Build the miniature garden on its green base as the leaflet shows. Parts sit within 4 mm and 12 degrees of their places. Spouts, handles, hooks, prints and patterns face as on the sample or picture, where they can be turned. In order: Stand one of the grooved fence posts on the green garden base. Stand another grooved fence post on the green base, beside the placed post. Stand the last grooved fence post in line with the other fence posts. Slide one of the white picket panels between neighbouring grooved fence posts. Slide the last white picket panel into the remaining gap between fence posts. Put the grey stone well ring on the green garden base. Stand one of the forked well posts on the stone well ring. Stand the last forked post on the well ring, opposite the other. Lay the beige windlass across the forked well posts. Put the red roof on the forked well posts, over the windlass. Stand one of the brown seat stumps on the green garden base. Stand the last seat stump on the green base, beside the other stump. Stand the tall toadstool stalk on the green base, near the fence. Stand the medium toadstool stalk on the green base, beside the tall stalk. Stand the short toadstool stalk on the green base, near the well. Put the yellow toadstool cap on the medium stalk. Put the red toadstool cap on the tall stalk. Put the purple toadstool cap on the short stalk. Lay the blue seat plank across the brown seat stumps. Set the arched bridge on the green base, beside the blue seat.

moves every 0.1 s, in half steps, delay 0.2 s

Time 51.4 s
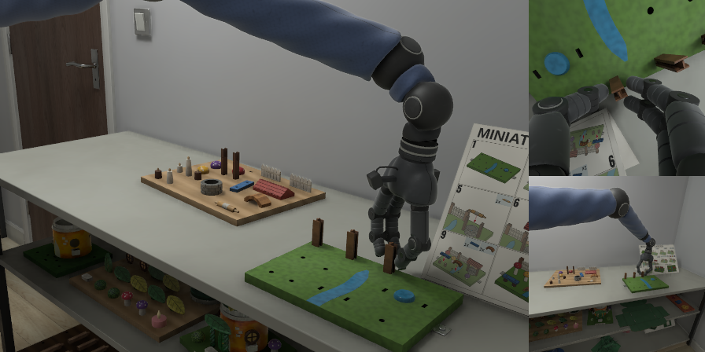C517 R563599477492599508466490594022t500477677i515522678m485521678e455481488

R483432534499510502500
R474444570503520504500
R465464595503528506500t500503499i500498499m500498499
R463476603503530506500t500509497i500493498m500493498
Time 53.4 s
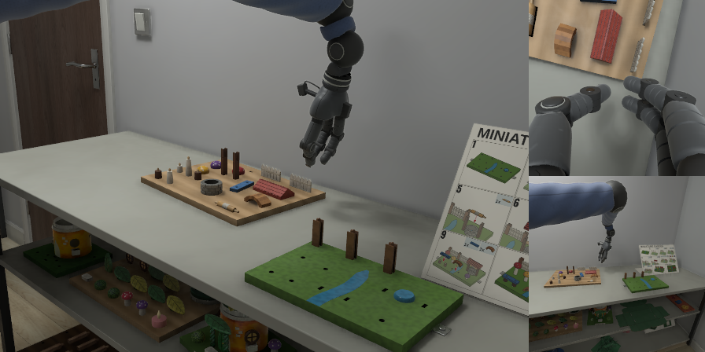C517 R532583575483595525562491578016t500480677i515518678m485518678e456477492

R479526555503516506500
R489534524
R495534504503502499500
R497524498
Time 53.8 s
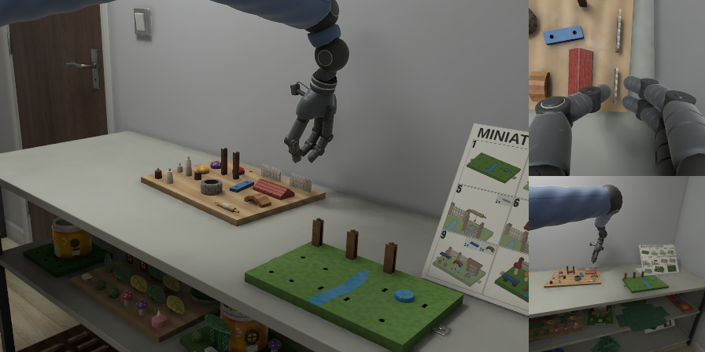C517 R527589590481594528574495567016t500480677i515518678m485519678e458479498

R497510498
hold
hold
R498496499500500500500
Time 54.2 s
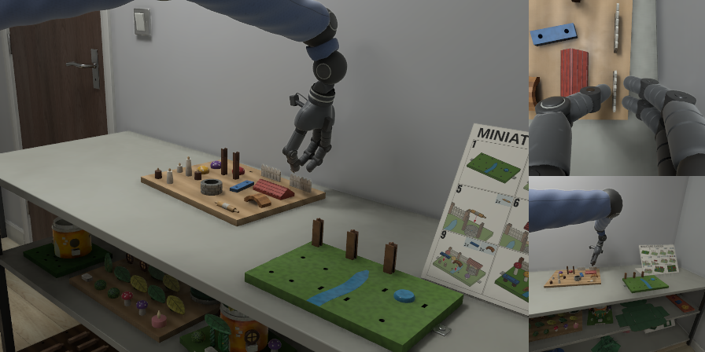C517 R527594590482594528574494567016t500480677i515518678m485519678e458482497

hold
hold
R497506498
R497516496
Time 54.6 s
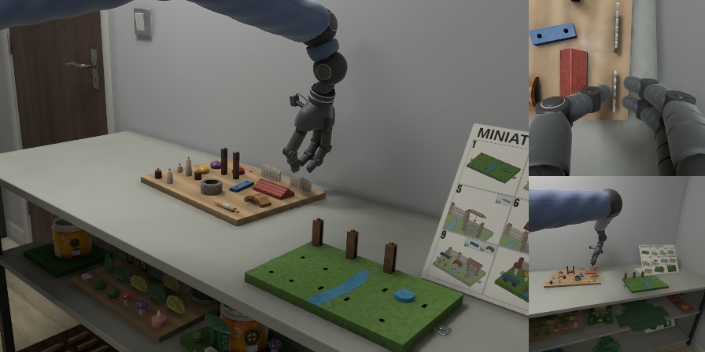C517 R527594590481594528574494567016t500480677i515518678m485519678e458481497

R499526497
R499530497
R497528496
R497520498
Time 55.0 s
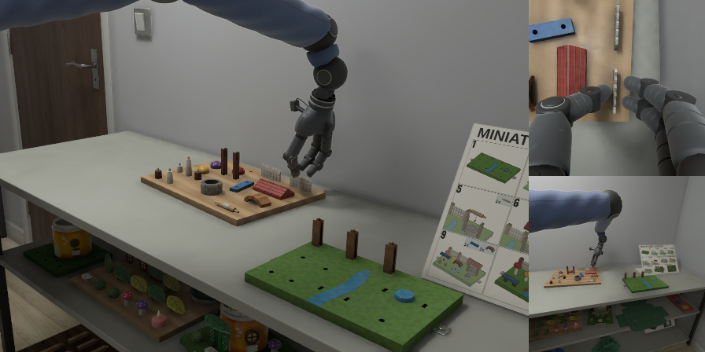C517 R528599590481594528574495567016t500480677i515518678m485519678e459483498

R497512498
R497506498
hold
hold
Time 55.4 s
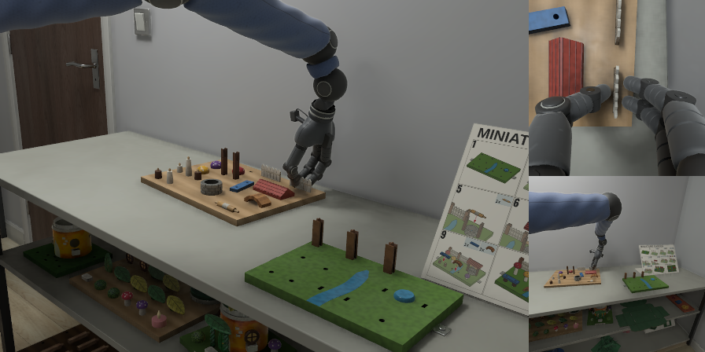C517 R528604590481594528574495567016t500480677i515518678m485519678e459485499

Rt500504500i500495500m500496500
Rt500505500i500494500m500495500
Rt500505500
Rt500505500i500494500m500495500
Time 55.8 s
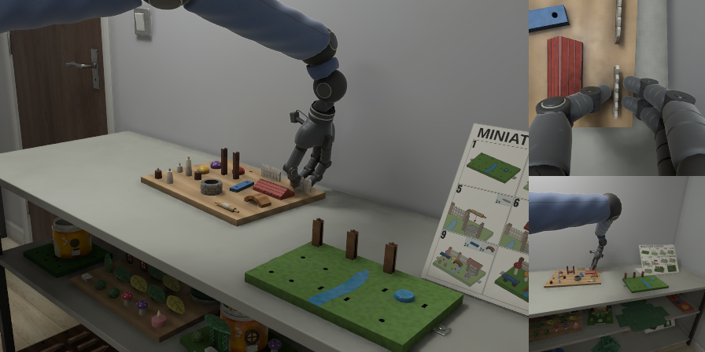C517 R528604590481594528574494567010t500483677i515515679m485516678e459485498

Rt500505500i500494500m500495500
Rt500505500i500494500m500495500
Rt500500499i500499499m500495500
Rt500504498i500496498m500498499
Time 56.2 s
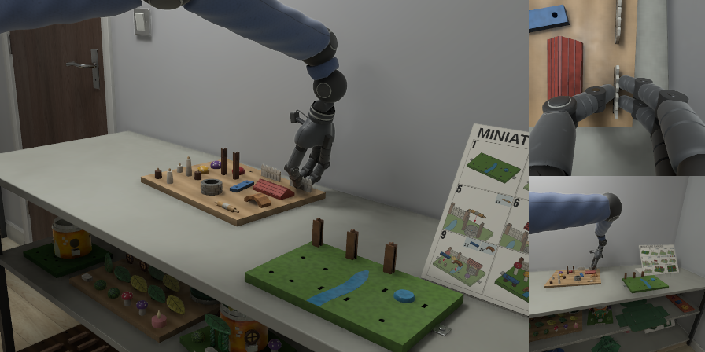C517 R528604590482594528574494567001t500487677i515510679m485511678e459485498

Rt500508496i500493496m500495497
Rt500513495i500490496m500493496
hold
R496490500t500512495m500492497
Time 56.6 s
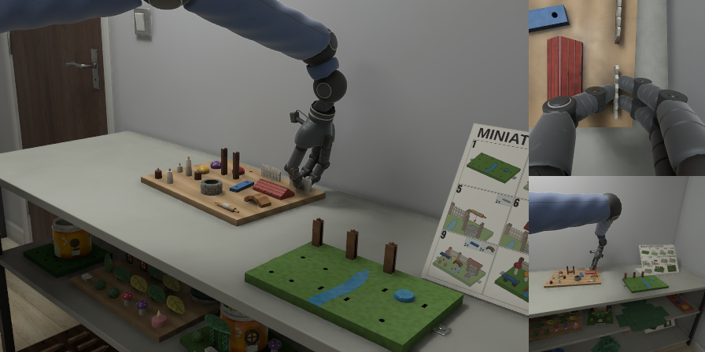C517 R528604590482594528574494567000t500487676i515509678m485510678e459485499

R496482500
R498474499
R498472499
R497474498
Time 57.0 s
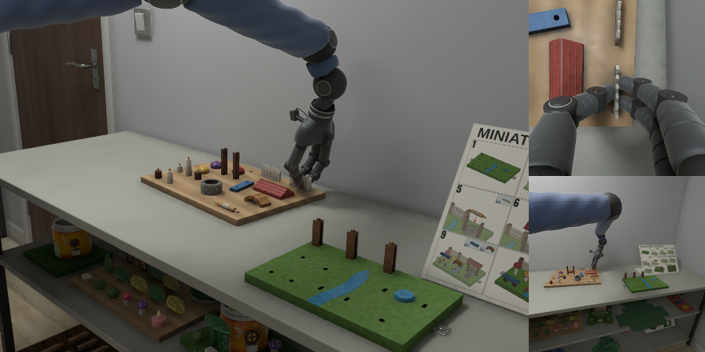C517 R528602590482594529574494567000t500488676i515510678m485510678e459484498

R497478498
R497484498
hold
hold
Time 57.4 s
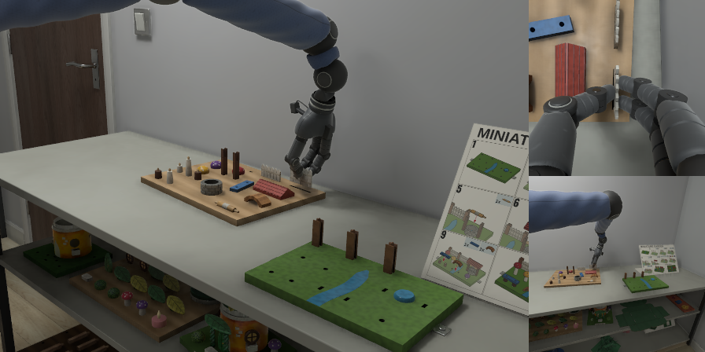C517 R528598590482594528574494567000t500488676i515509678m485510678e458483497

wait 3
R498496499
hold
hold
R497496498
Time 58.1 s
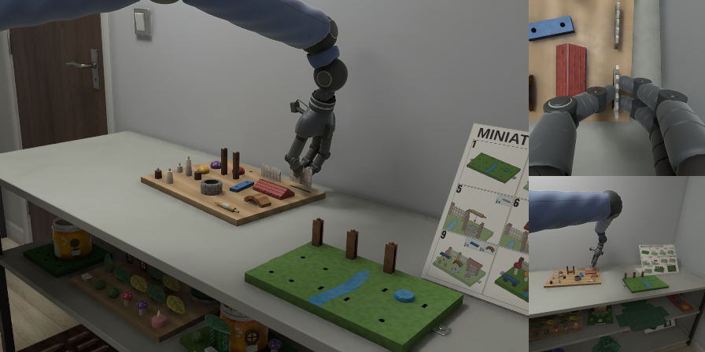C517 R528598590482594528574494567000t500488676i515509678m485510678e459483498

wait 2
R497480496
R497464489
R498450471
R502446451500498500500
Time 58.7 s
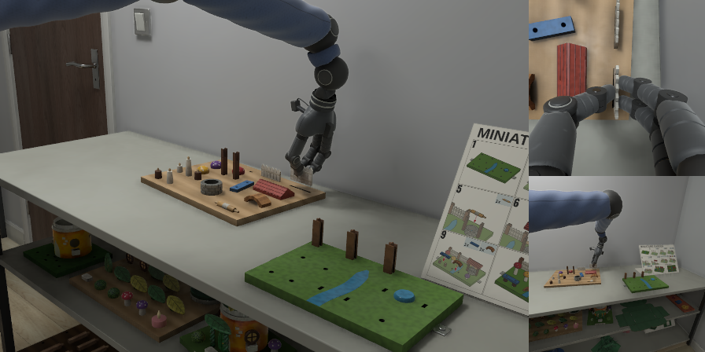C517 R528595589482594528574494567000t500488676i515509678m485510678e458482496

R506452432e493506471
R506462419e493516464
R506472416499498502500e494520467
R506480419e494514474
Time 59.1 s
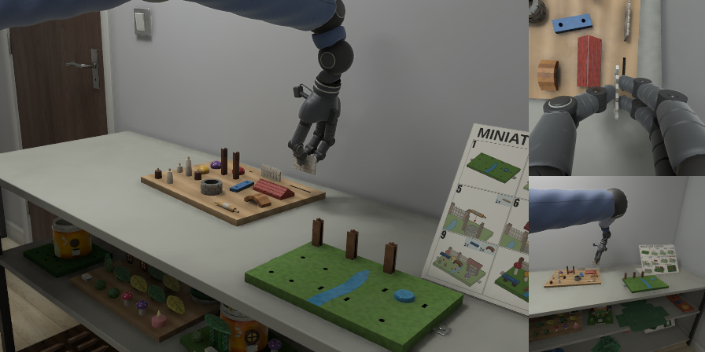C517 R530585576482594529574494567000t500488676i515509678m485510678e456484486

R506486423e493512475
R504488424498498499500e496516479
R502490428e494502483
R501492432e492480489
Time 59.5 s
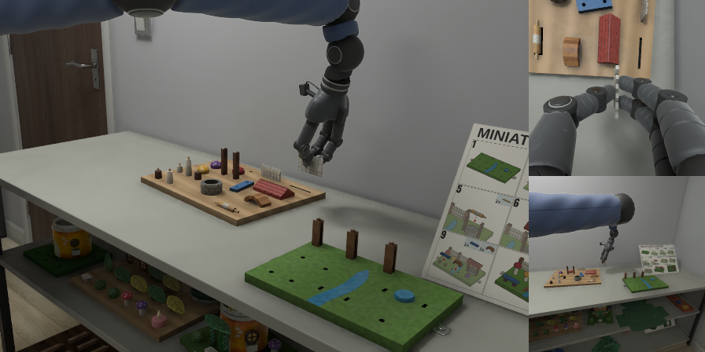C517 R532582560481594529573494568000t500488676i515509678m485510678e454490478

R502492430e491462492
R503494417498498499500e487446495
R504496399e482434495
R508494388500498500500e481430501
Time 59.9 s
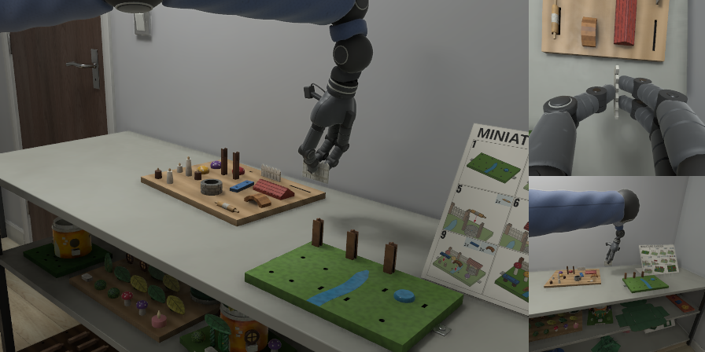C517 R534582544481594528572494569000t500488676i515509678m485510678e450483473

R507496385500498500500e487452502
R509498386498496499500
R509500390
R507498401
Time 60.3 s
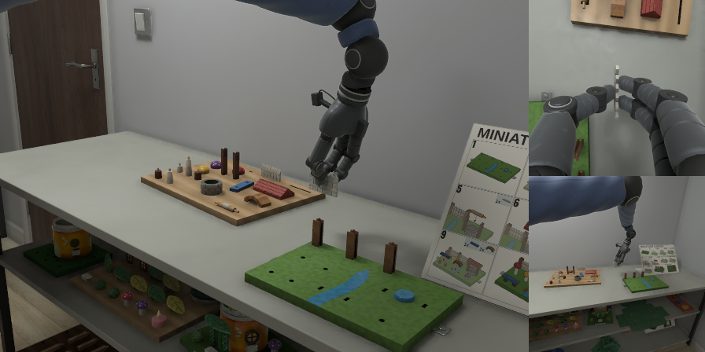C517 R536582520480594528571494570000t500488676i515509678m485510678e445471470

R506500416
R503500433498498499500
R501502450
R498502467
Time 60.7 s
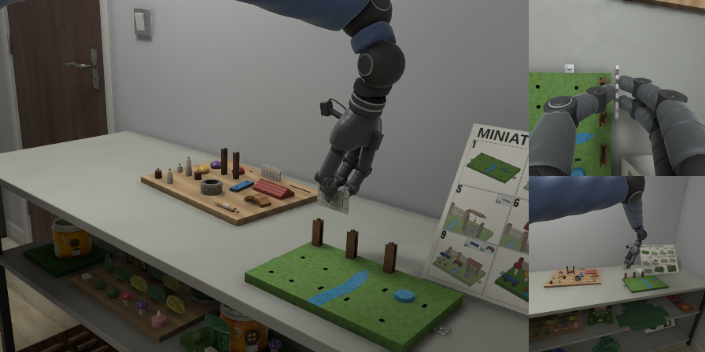C517 R539582501480594528570494571000t500488676i515509678m485510678e444470469

R497504480
R496500491
hold
R496496500
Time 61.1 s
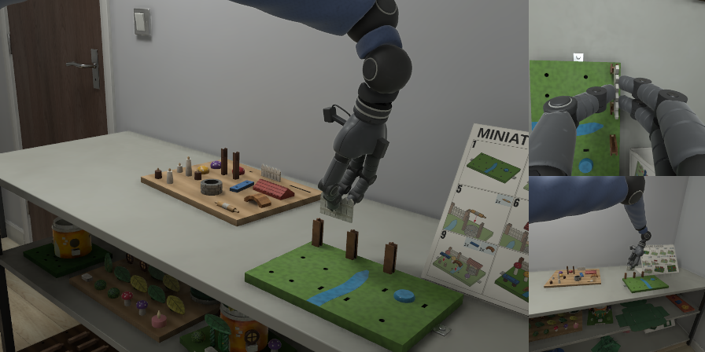C517 R539583496480594528570494571000t500488676i515509678m485510678e444471469

hold
hold
R495502502
R494506503
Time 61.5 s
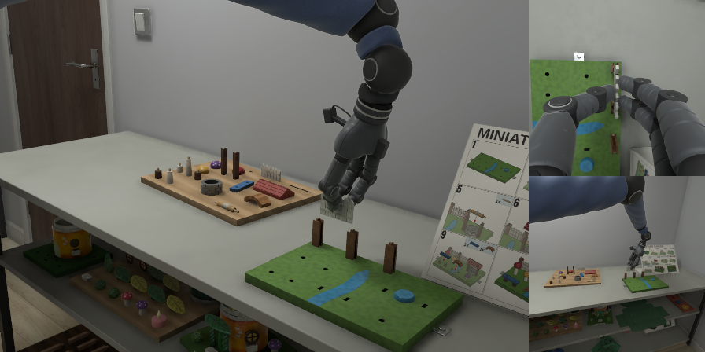C517 R539583496480594527570494571000t500488676i515509678m485510678e444471469

R495508502501500498500
R496506500
R494506499
R495508502
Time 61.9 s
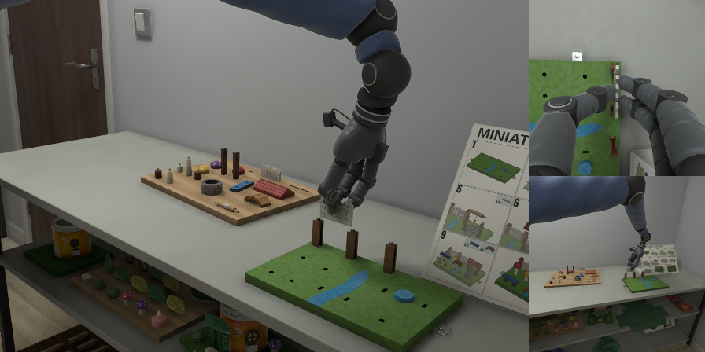C517 R539586496481594528570494571000t500488676i515509678m485510678e444472468

R495508502
R496508500
R496508500
R496508500
